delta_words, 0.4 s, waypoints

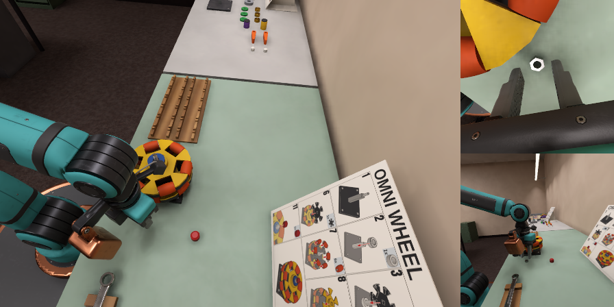R -187 546 211, 0 100 0, 87 0 -50, 34. Camera 581, 4 80 60, 100 -5 0

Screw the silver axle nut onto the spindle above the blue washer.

R down 22 away 1 tipaway 0
